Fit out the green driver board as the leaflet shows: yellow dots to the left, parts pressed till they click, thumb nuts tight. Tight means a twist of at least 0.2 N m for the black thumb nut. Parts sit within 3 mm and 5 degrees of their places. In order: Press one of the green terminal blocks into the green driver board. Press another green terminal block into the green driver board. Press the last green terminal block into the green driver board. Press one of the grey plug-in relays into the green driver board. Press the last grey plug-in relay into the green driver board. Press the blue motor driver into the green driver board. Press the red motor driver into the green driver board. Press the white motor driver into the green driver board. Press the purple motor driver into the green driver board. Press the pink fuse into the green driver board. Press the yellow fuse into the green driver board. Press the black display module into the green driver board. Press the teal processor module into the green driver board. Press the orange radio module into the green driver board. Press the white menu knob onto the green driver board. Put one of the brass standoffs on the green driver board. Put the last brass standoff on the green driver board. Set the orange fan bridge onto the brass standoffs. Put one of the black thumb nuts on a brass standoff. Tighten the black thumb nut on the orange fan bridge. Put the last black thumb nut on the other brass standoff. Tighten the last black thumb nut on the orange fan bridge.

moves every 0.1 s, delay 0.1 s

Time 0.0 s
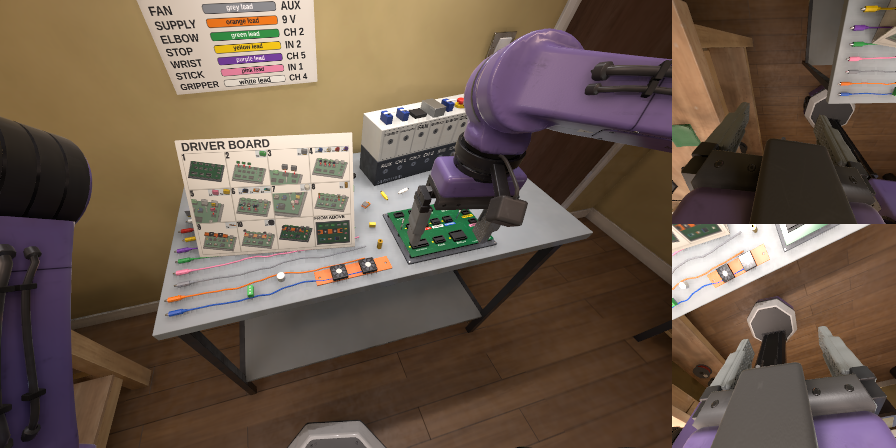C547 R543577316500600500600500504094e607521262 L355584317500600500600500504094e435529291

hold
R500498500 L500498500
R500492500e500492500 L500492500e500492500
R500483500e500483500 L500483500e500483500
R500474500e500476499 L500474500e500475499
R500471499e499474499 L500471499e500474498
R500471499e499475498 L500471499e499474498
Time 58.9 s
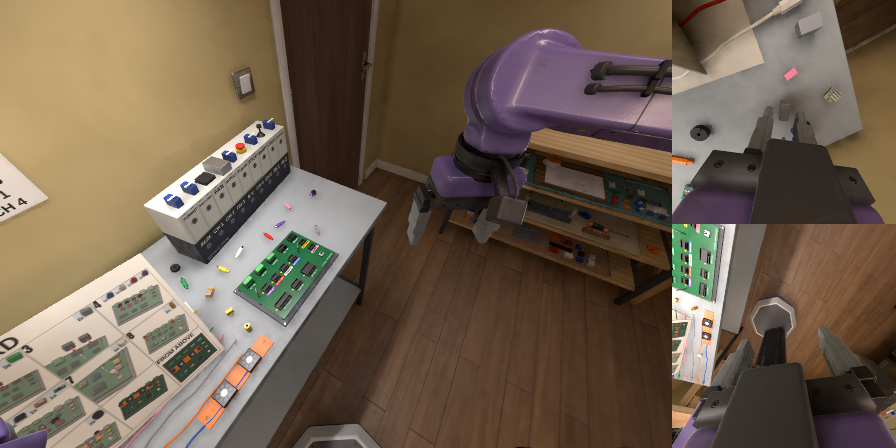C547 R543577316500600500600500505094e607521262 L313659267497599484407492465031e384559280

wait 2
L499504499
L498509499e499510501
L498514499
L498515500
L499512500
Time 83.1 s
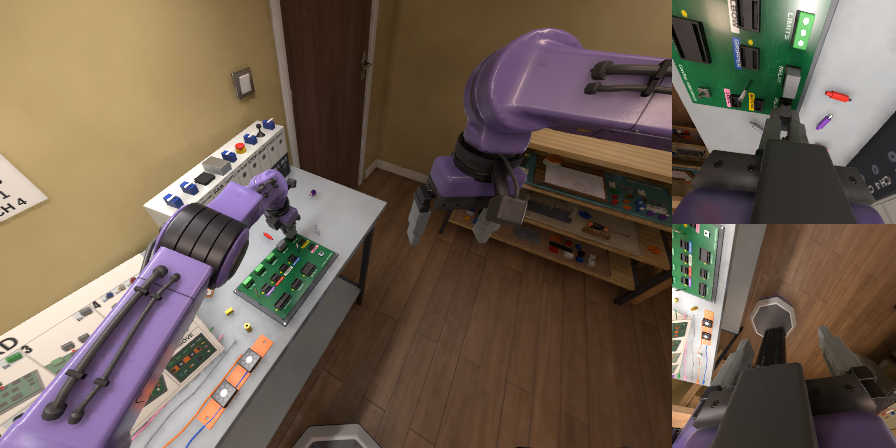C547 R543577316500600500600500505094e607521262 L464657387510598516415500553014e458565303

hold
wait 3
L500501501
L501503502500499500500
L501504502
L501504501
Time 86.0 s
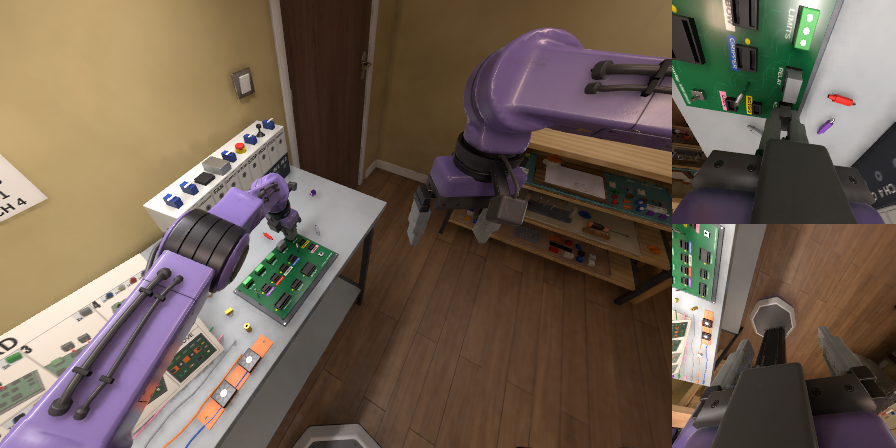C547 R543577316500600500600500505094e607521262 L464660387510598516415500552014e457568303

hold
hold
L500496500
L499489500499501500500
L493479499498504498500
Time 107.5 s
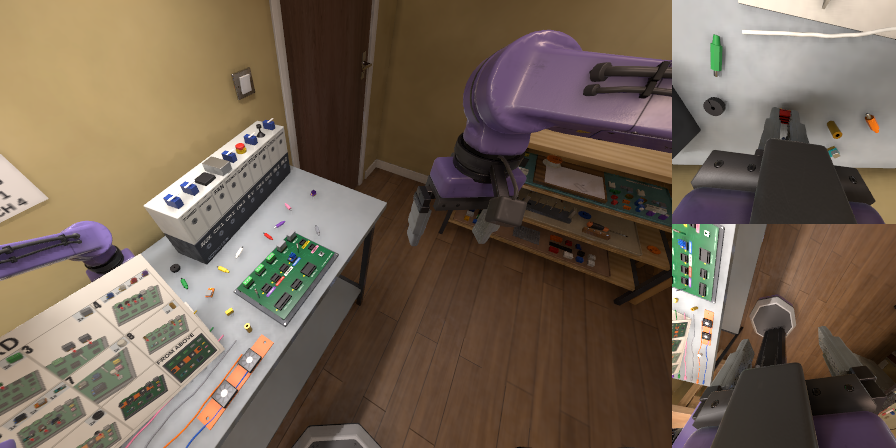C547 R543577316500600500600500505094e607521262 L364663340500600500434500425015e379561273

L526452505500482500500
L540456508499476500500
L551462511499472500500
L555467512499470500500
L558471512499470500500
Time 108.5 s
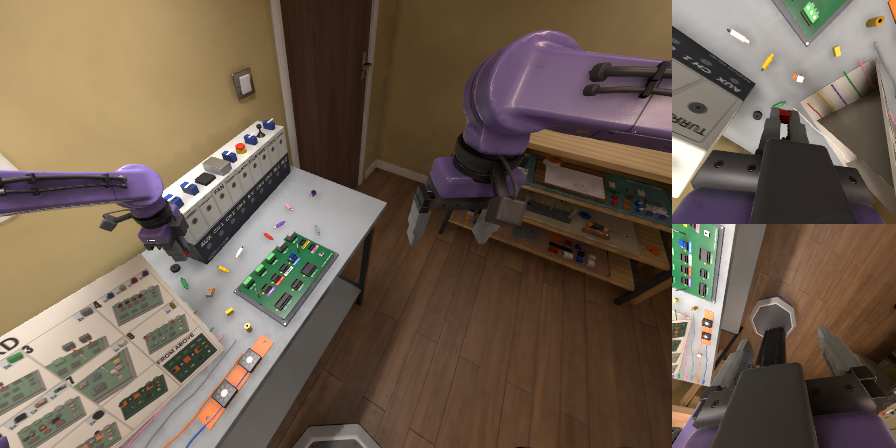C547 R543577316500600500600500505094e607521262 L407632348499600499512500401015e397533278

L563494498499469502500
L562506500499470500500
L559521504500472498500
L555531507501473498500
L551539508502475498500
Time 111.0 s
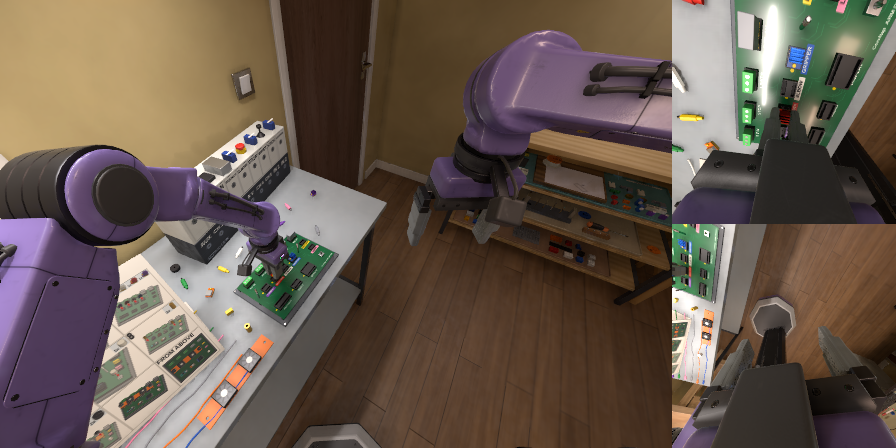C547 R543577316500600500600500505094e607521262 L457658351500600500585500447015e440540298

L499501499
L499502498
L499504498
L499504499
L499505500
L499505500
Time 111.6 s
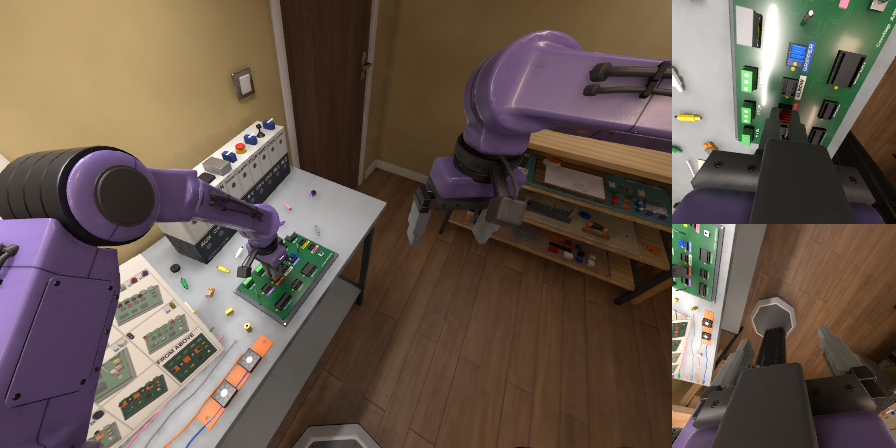C547 R543577316500600500600500505094e607521262 L457660350500600500585500447015e440541299

L499506500
L499508500
L499509500
L499509500
hold
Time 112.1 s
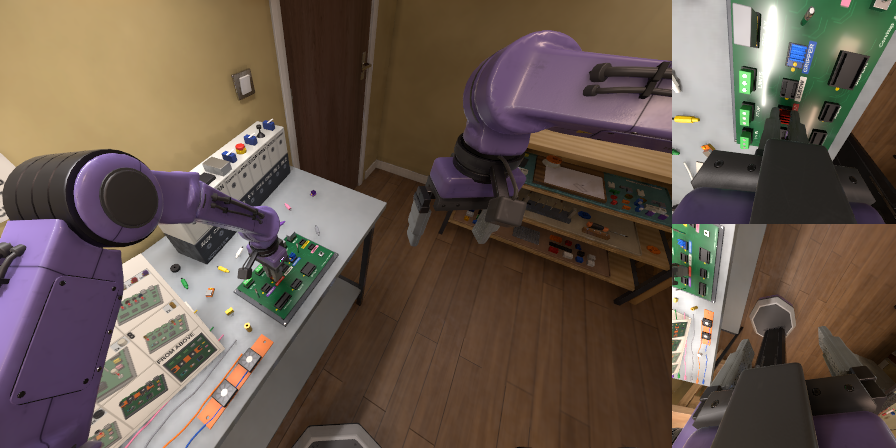C546 R543577316500600500600500505094e607521263 L456661351500600500585500447015e440542300

hold
L499503500
L499501500
L499500500
L499499500
hold
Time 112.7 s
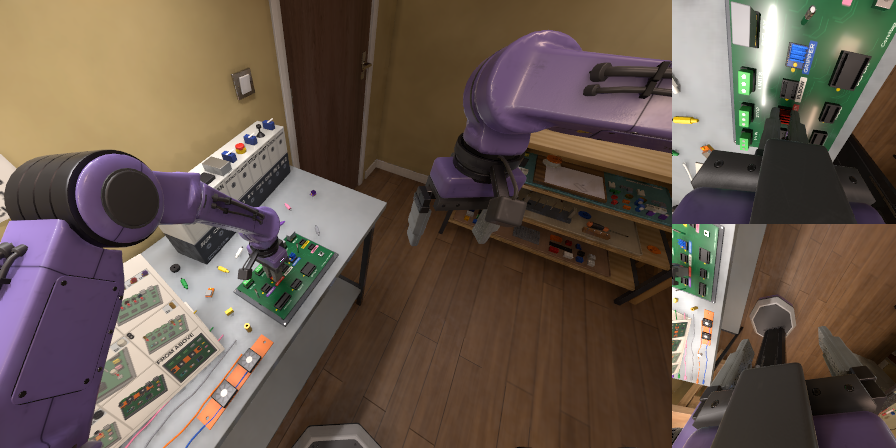C547 R543577316500600500600500505094e607521262 L456661350500600500585500447015e440542299

hold
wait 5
L499499500500500500514
L499499500500500500509
hold
hold
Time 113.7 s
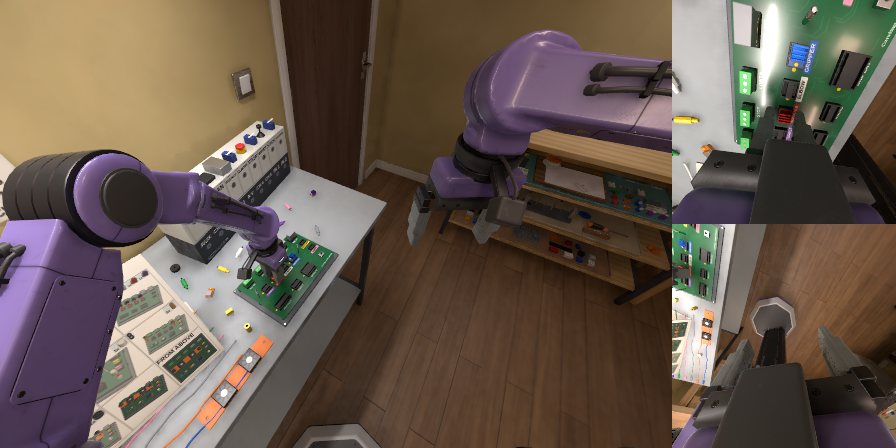C547 R543577316500600500600500505094e607521262 L456661350500600500585500447024e440542299

L500495500500499500500
L499486499500497500500
L497475498500494500500
L494465495499491500500
L489456492499486501510
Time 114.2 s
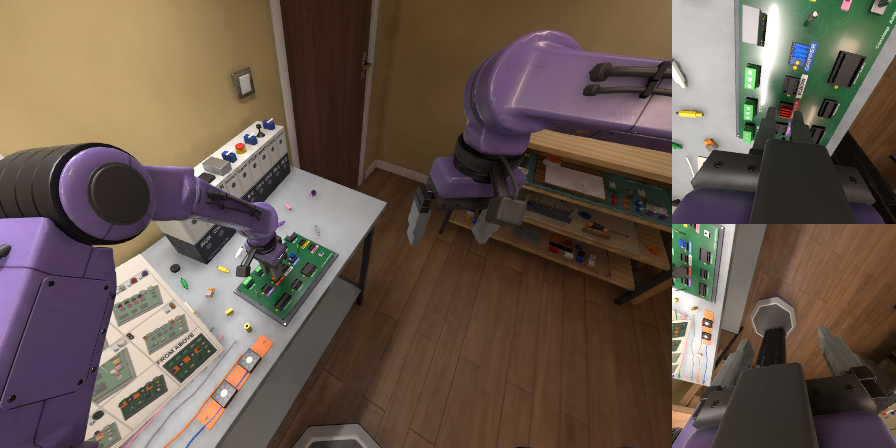C547 R543577316500600500600500505094e607521262 L456657350500600500587500450024e440538297

L482450488498481501500
L476447484498476501500
L473446482497474501500
L470447481497472502500
L468449480496472503500e493473467
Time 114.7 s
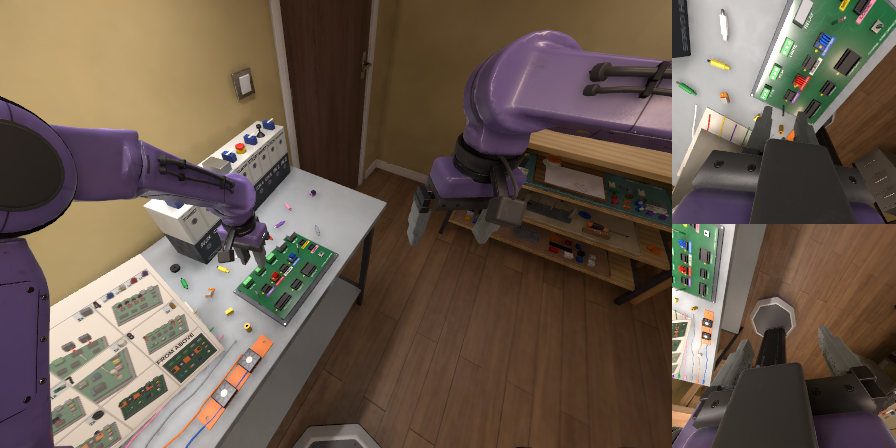C547 R543577316500600500600500505094e607521262 L447634345499600498598501479034e437522285

L465452479494471503500e494477469
L462454478493470503500e495481473
L458456478492469503500e496485477
L456458478490468504500e496489481
L454461478490468503500
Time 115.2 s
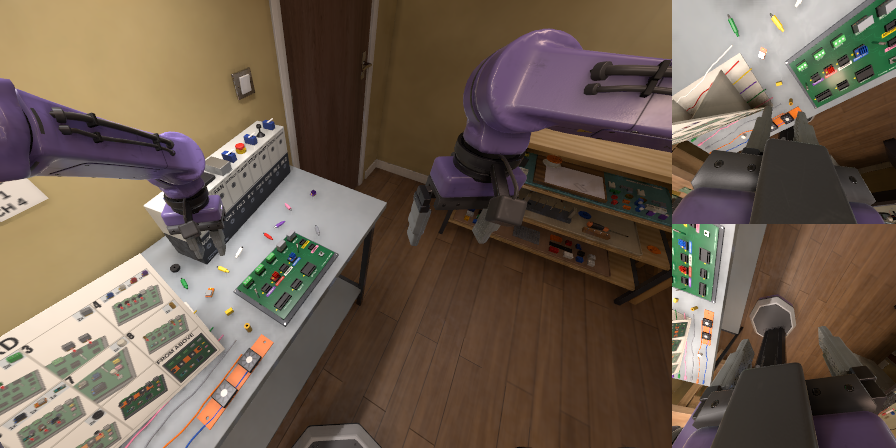C547 R543577316500600500600500505094e607521262 L431612335498599489596505526034e434511271

L452465479491468503500
L448472480492468502500
L445479481494469502500
L443486481496471503500
L441492481498472503500
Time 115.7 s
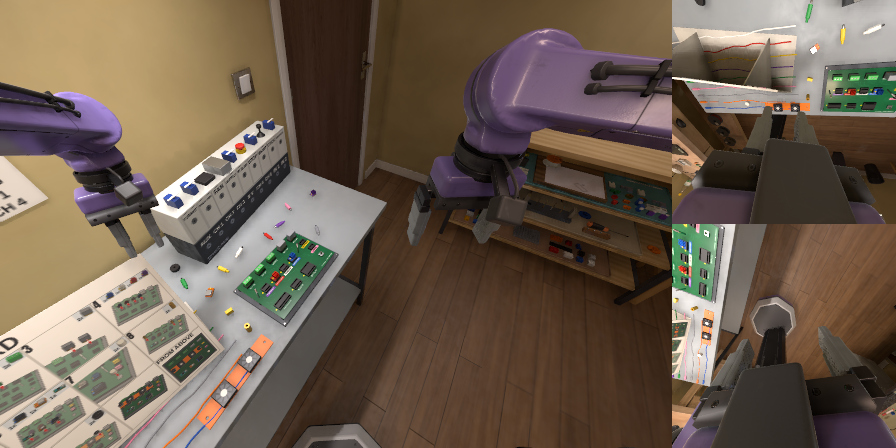C547 R543577316500600500600500505094e607521262 L408596325503597477571514569034e430508266

L441498479499473504500
L441503477500474504500
L443506474501475505500
L444509472502474505500
L446511470503474506500
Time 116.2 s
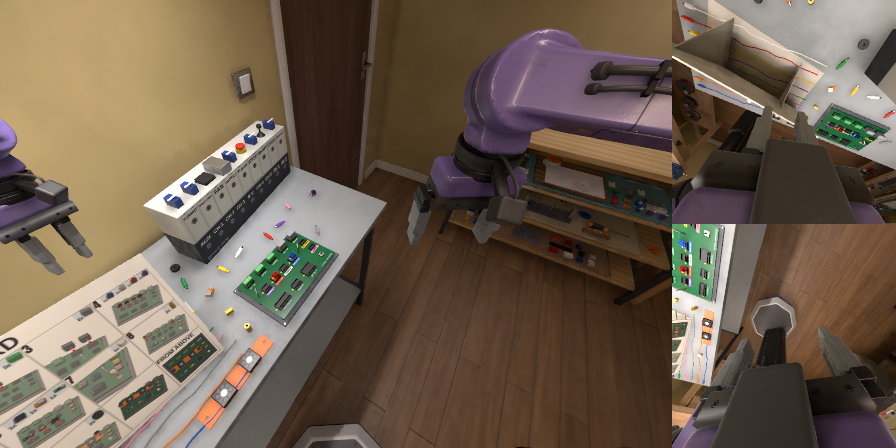C547 R543577316500600500600500505094e607521262 L381595315509597478535517592034e421509264

L448513467503474506500
L450515465503475506500e489504501
L451517463504475506500e488505503
L453519462504475506500
L455521461504475505500
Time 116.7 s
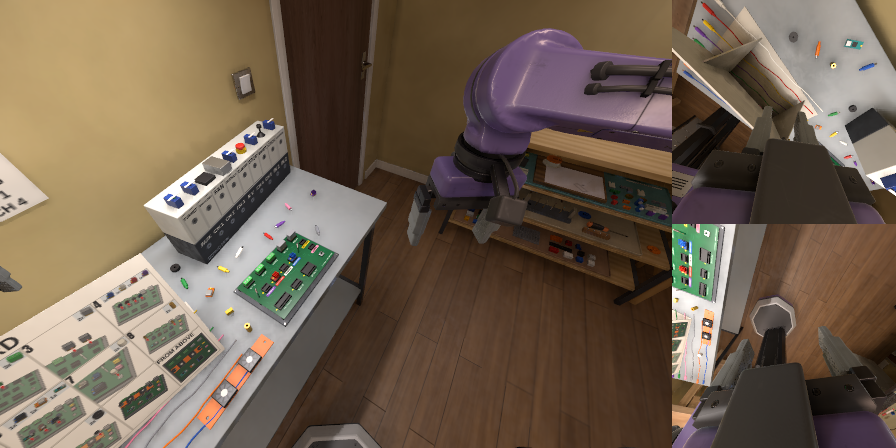C547 R543577316500600500600500505094e607521262 L357602300508599487493514599034e414511264

L456522460503475505500
L456523460503475505500
L457524460504475504500e474515498
L457524460504475503500e473518500
L457525461504476503500
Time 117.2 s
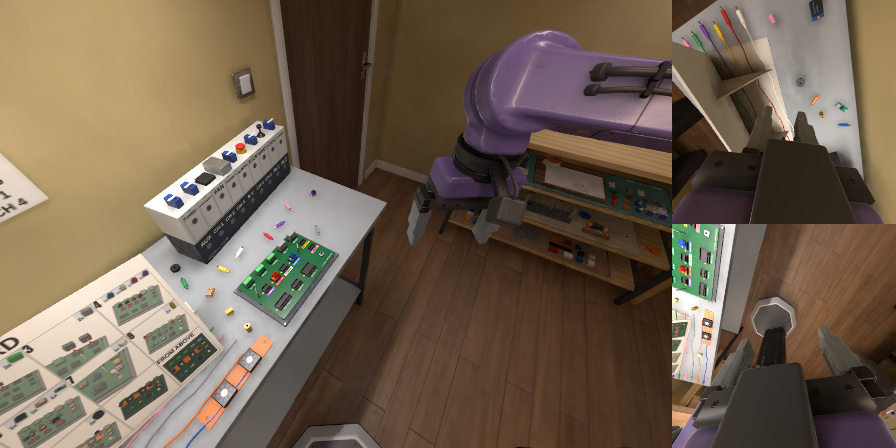C547 R543577316500600500600500505094e607521262 L337612282506600496453506588034e403516262

L457526462504476503500
L458530463505475502500
L459534465505475500500
L461538468506475499500
L462541471507475499500
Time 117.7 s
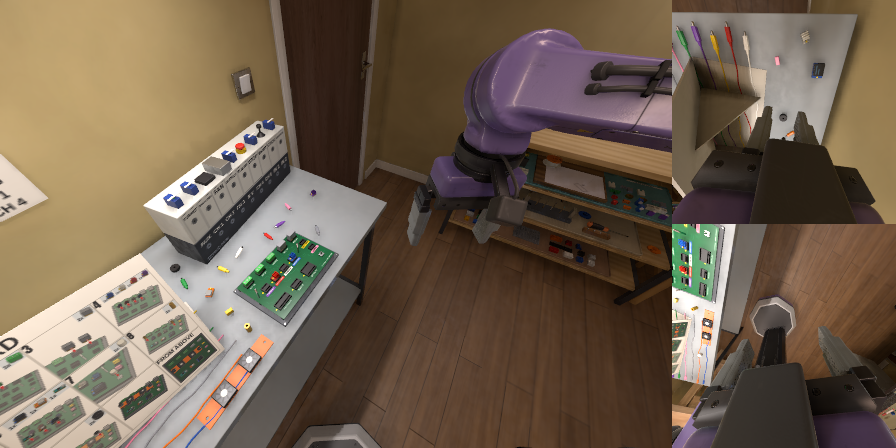C547 R543577316500600500600500505094e607521262 L317625265504600505422500563034e387527257

L464544474508474499500
L466546478509475499500e469548479
L470547482508477499500e476549484
L477545487507481500500
L485540493505486501500
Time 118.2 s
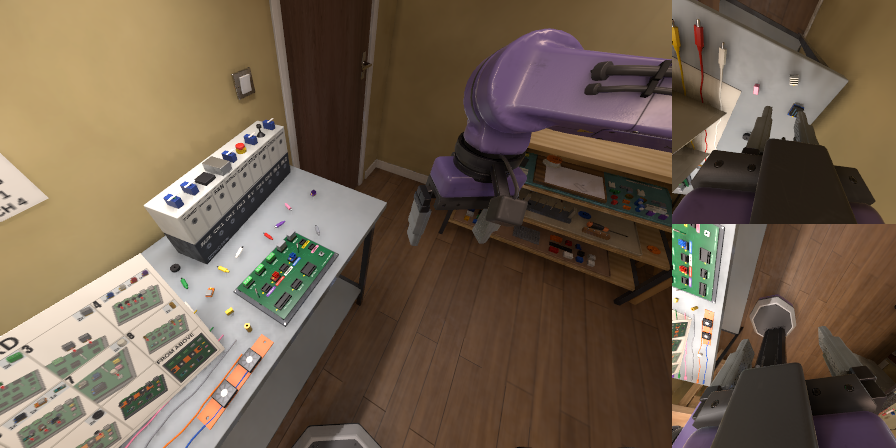C547 R543577316500600500600500505094e607521262 L301645253504598518404498528034e371548247

L492533497503491501500
L496522499502494501500
L498511500
hold
hold
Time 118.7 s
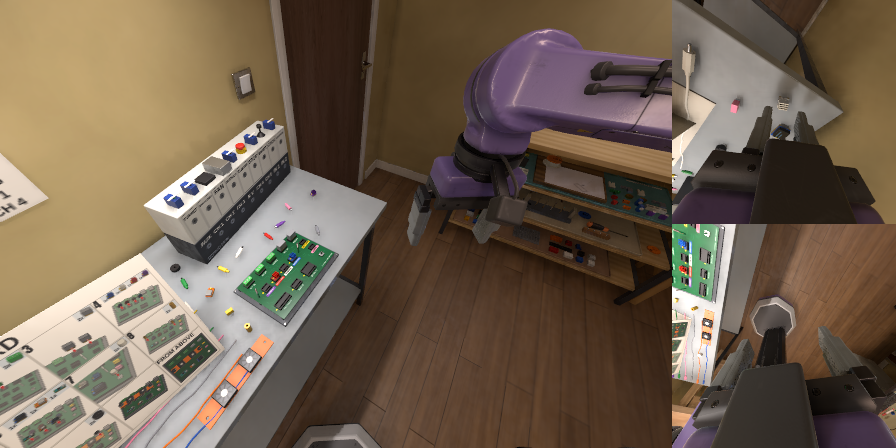C547 R543577316500600500600500505094e607521262 L297659251501597524401497513034e367560242

L500500500
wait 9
L501505501
L502510502500501500500
L502515501
L501516501
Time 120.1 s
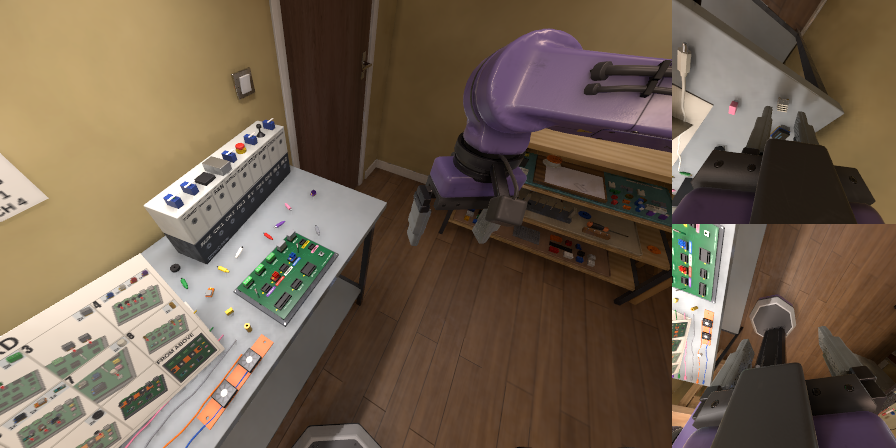C547 R543577316500600500600500505094e607521262 L297661251500597524401497513034e367561242

L501513500
L501509500
L500504500
hold
hold
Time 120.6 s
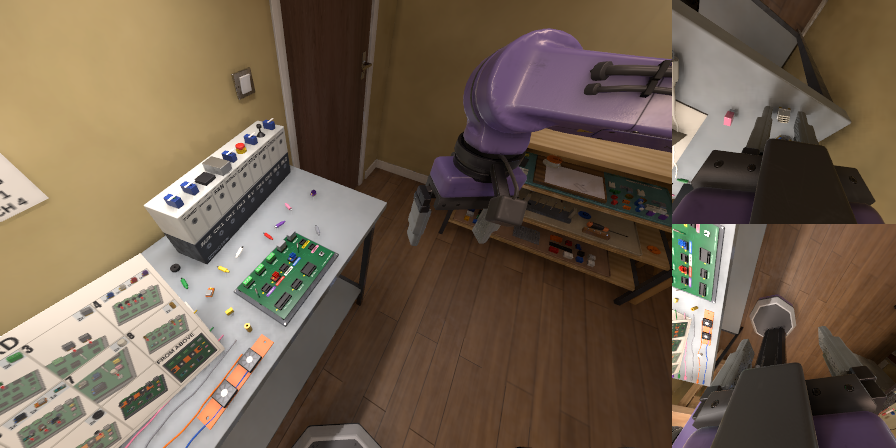C547 R543577316500600500600500505094e607521262 L298666251500597524401497514034e366564241

hold
L500500500500500500466
hold
hold
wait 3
L501490501499502500500
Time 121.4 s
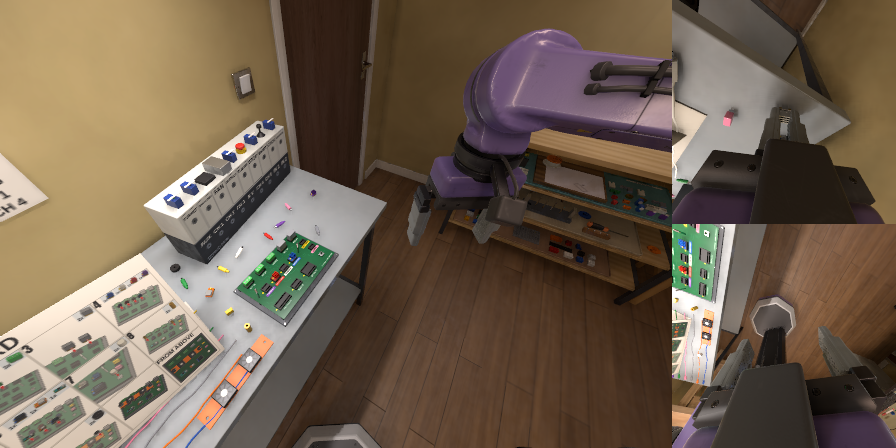C547 R543577316500600500600500505094e607521262 L297666251500597524401497514015e366565241

L502479502499504500500
L504466505497508500500
L508459508495512499500
L514452515493517498500
L520450522491522498500
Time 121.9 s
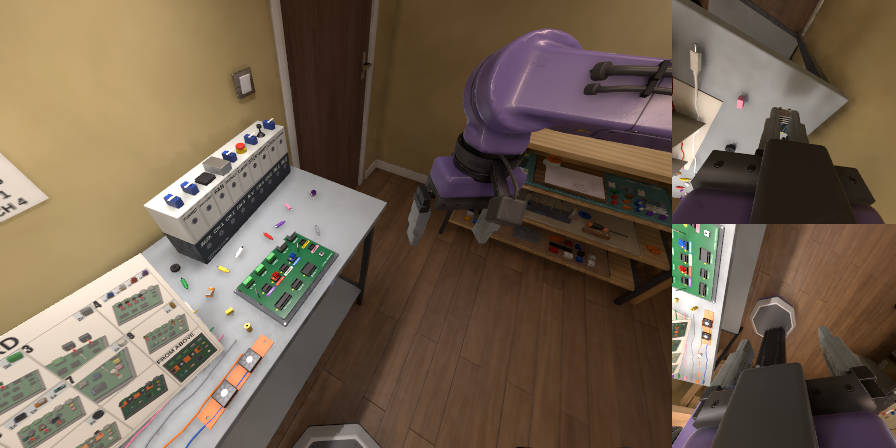C547 R543577316500600500600500505094e607521262 L299653254503598519403498525015e368556245

L526451528490525498500
L532455532491526499500
L537459534494526499500
L540462536497526499500
L542464536499525499500
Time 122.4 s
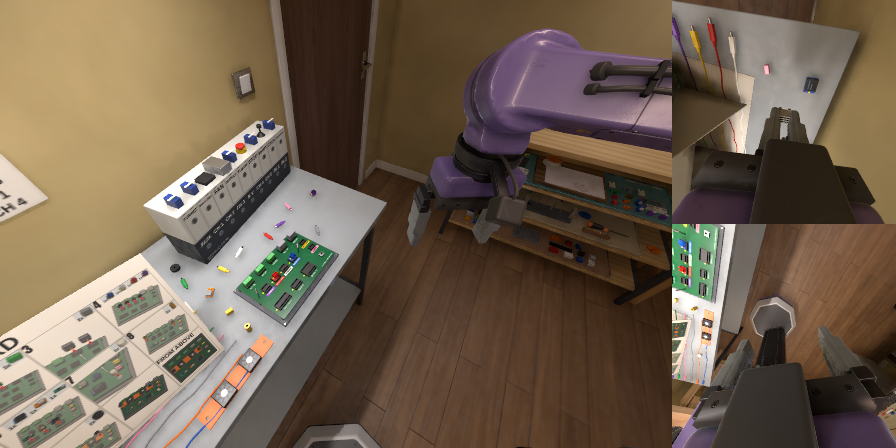C547 R543577316500600500600500505094e607521262 L313632267508600505420503560015e379537257

L544466536500524499500
L546467535500523498500
L547468536500524497500
L547469535500525497500
L548470534500527497500
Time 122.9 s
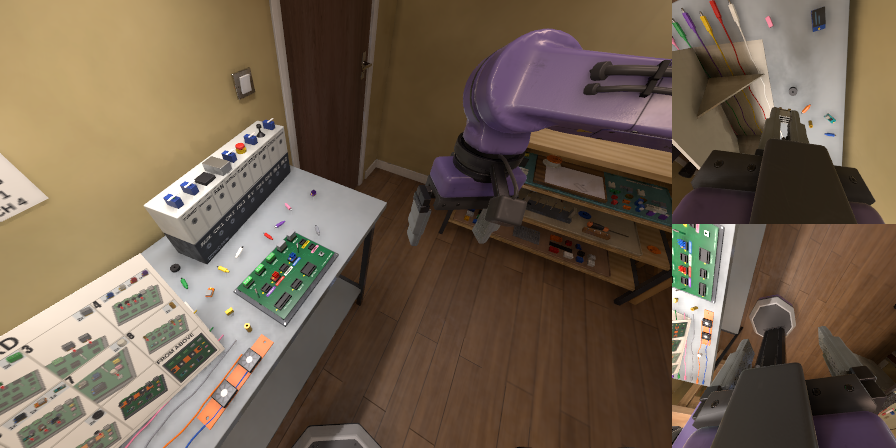C547 R543577316500600500600500505094e607521262 L333617284510599501449504586015e396522263

L548470533500527496500
L549470533499528495500
L550471533499528495500
L552473532498528495500
L553476532497528495500
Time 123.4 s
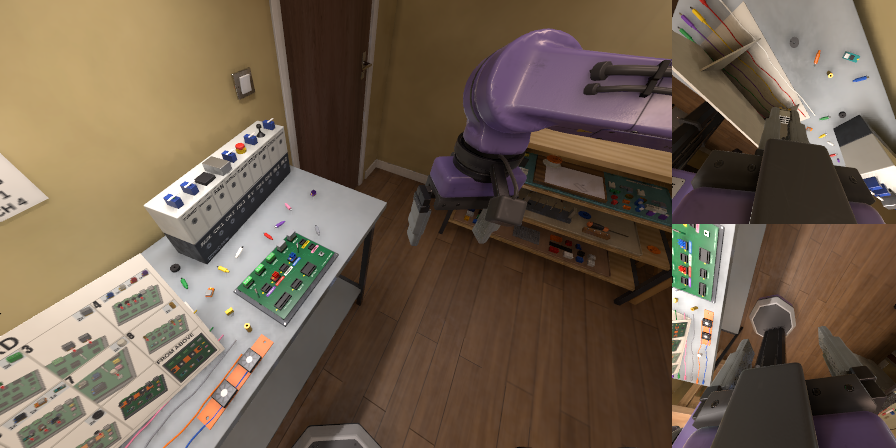C547 R543577316500600500600500505094e607521262 L355603299515599495490507599015e411512263

L554479531496528496500
L556481530496528497500
L557484528496528497500
L558487526496529498500
L559491524496529498500
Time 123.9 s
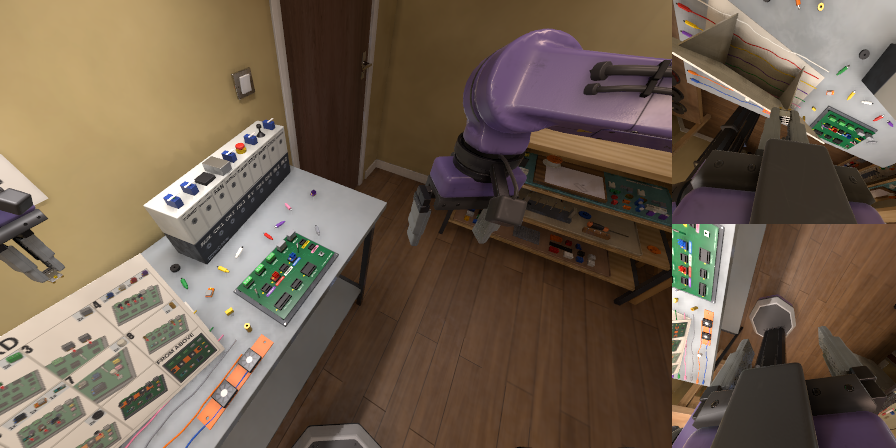C547 R543577316500600500600500505094e607521262 L381594312514597482535513593015e423508264

L560495524498530499500
L560501523499530499500
L558509523501531499500
L557516524503532498500
L554525526504532497500
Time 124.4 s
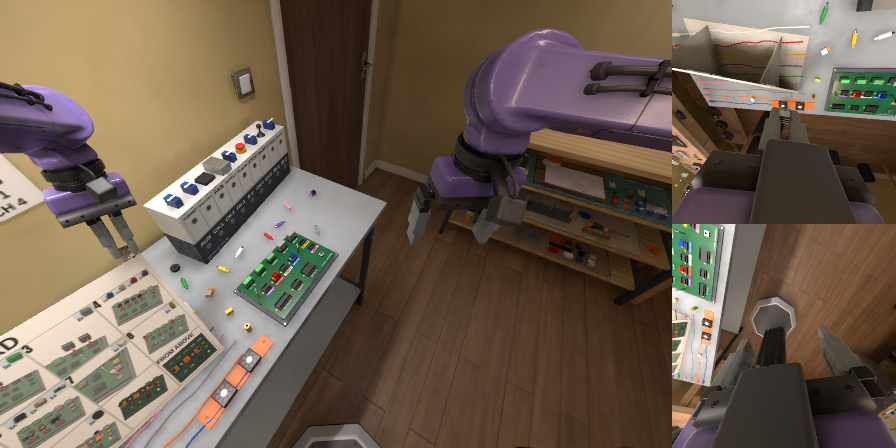C547 R543577316500600500600500505094e607521262 L408594323503597475574514566015e435508266

L551531527505532496500
L548535528506531496500
L547536529506530496500
L546538530505529496500
L545539530503529496500
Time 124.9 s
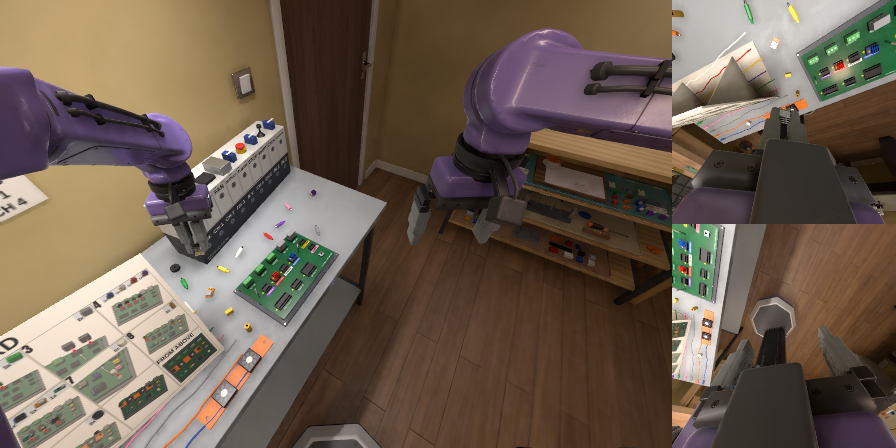C547 R543577316500600500600500505094e607521262 L431609336497598482597507523015e441511272

L542542529501528497500
L540545528500527498500
L538547527499526498500
L536548526498525498500
L535549525497524499500
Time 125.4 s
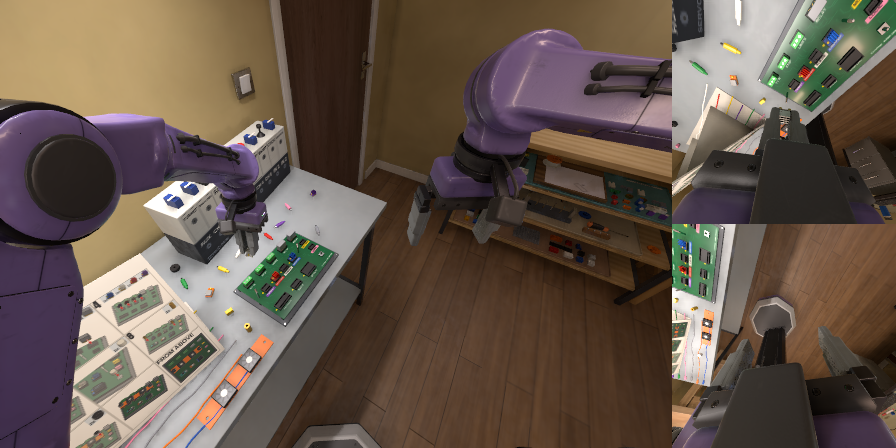C547 R543577316500600500600500505094e607521262 L449629348494598483598503479015e445525288

L532550524496522499500
L526549520497518500500
L519546515498514500500
L511539509499510500500
L506531504500507500500
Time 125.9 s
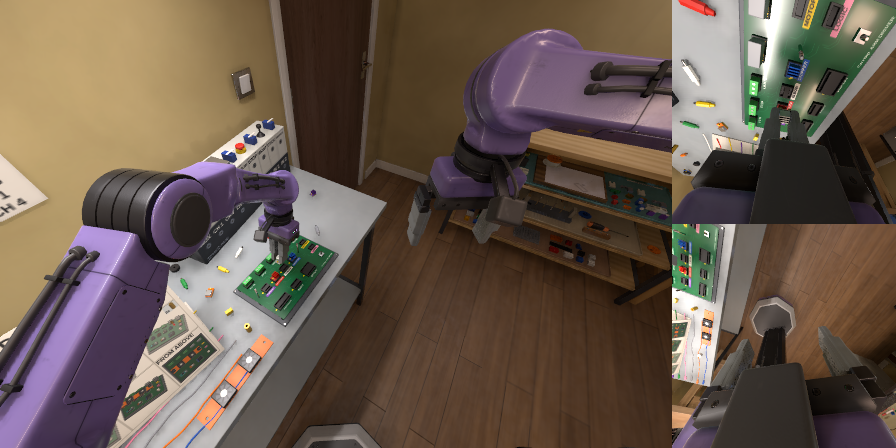C547 R543577316500600500600500505094e607521262 L461651357488597479587500451015e451548300

L502519502
hold
hold
hold
hold
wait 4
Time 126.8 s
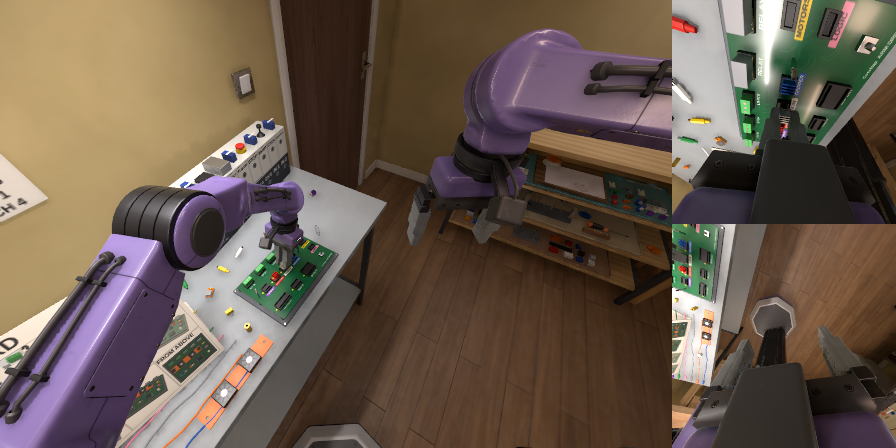C547 R543577316500600500600500505094e607521262 L462658358488597480585500448015e452556303

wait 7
L500501501
L499502501
L499503501
L499503501
L500504501
L501505500
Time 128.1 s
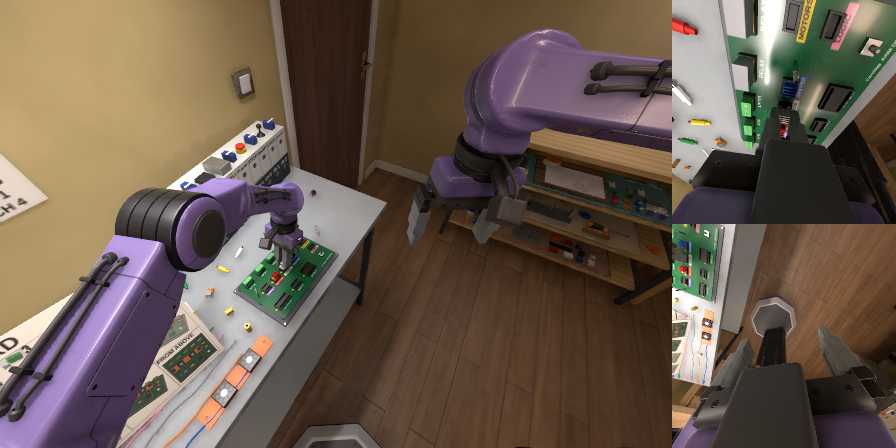C547 R543577316500600500600500505094e607521262 L462659359487597480585500448015e452557303

L500506499
L500507499
L500509499
L500509499
L500509499
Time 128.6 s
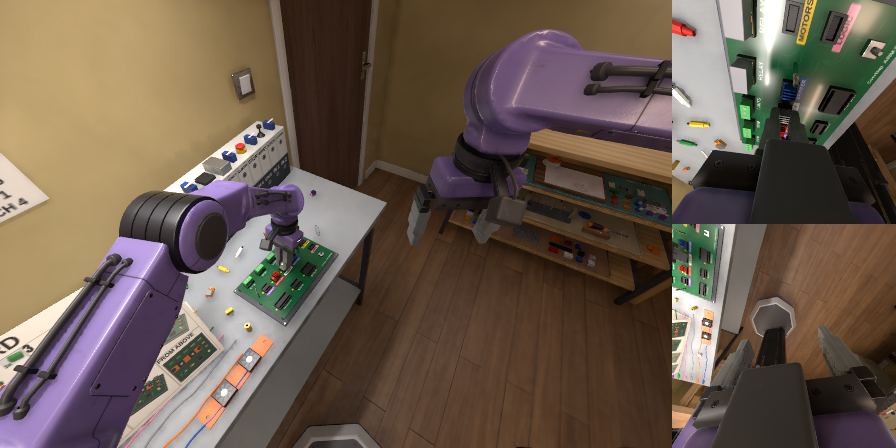C546 R543577316500600500600500505094e607521262 L462660359487597480585501448015e452558304

L500506499
L500503499
L500501499
L500499499
hold
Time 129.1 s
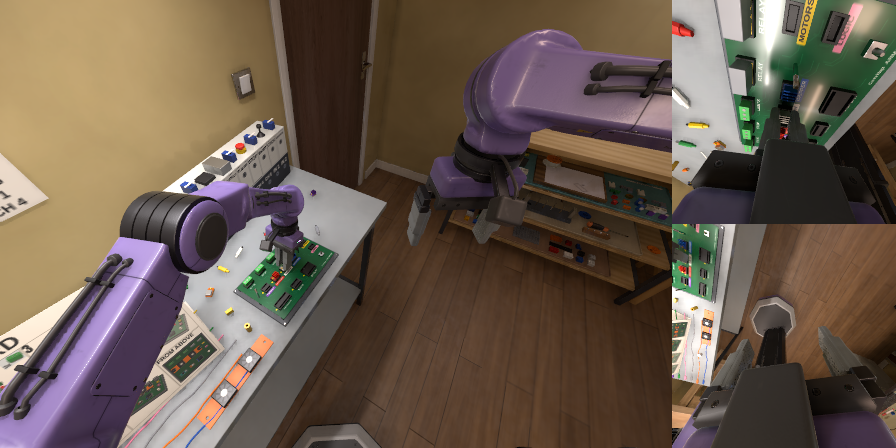C547 R543577316500600500600500505094e607521262 L462660359487597480585501448015e452558303

hold
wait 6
L500499499500500500515
L500499499500500500509
hold
L500499500
